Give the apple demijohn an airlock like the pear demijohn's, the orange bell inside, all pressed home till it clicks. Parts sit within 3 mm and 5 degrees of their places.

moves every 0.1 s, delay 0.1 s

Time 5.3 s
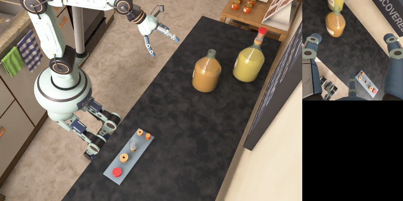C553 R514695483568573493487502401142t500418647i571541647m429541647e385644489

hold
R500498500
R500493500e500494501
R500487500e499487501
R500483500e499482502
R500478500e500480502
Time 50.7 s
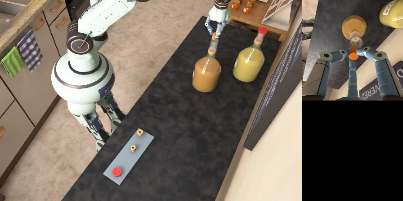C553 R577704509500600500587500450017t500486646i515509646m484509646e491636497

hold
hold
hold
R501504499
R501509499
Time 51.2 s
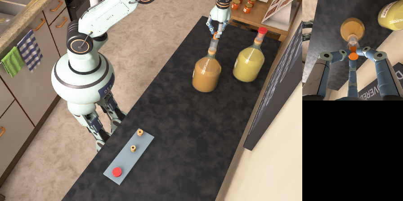C553 R578705510500600500587500450017t500486646i515509646m484509646e492637497

R501513500
R501513500
R500511500
R500510500t500506497i490496495m510495495
R500506500t500502499i497499499m503498499
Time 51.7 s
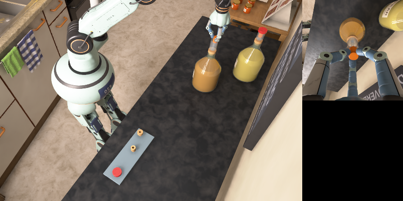C553 R578711509500600500587500450017t500486646i515509646m484509646e493638497

Rt500499500i501500500m499500500
Rt500497500i503501500m497502500
Rt500495500i504502500m496503500
Rt500490500i507504500m493504500
Rt500492500i504502500m497502500
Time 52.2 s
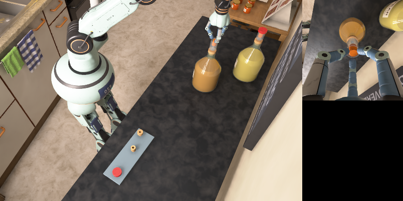C553 R578712509500600500587500450029t500480646i520511646m480512647e493638497

Rm499500500
Rt500499500
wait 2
R502499499t500488500i510506500m489506500
R504497497t500477500i519512500m480512500
R506497496
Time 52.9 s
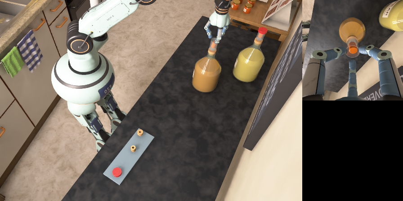C553 R579711509501600500587500450046t500468647i527515647m473515647e493639497

R507496496
R507498496
R507500496i502501500m498501500
R508500495m499500500
R508500495
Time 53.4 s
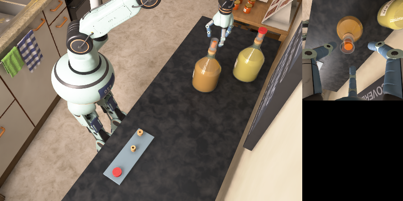C553 R583710507500600500587500450079t500452646i541524646m459524647e497644496

R509500495
R509500495
R508500496
R506501496
R506500497
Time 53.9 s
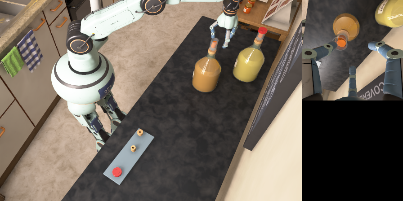C553 R587710504500600500587500450080t500452646i541524647m459524647e501651495

R505500497
R504501498
R502503499499500501500
R501504499
R501506500500500500500
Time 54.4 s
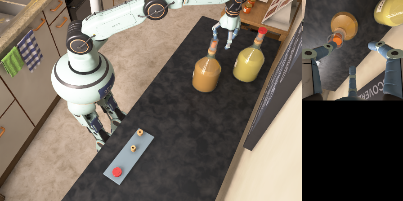C553 R589711503500600500587500450080t500452646i541524647m459524647e503657495

R500506500
R500505500
R500504500
hold
hold
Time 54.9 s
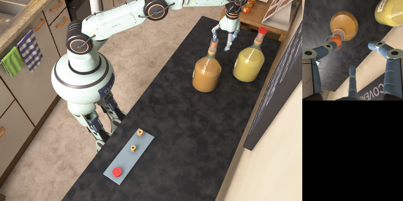C553 R589713503500600500587500450080t500452646i541524647m459524647e503656495

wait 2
R500502500
R500503500
R500502500
R500502500
hold
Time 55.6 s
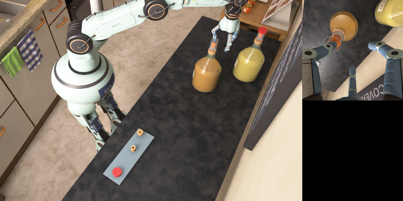C553 R589714503500600500587500450080t500452646i541524647m459524647e503656495

R500501500
R500501500
R500502500
hold
R500501500
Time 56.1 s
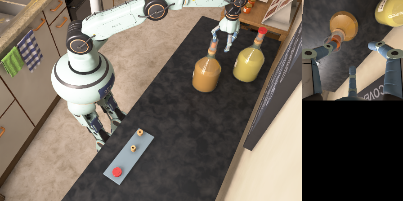C553 R589715503500600500587500450080t500452646i541524647m459524647e503656495

R500500500
hold
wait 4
R499501501
hold
R499501501
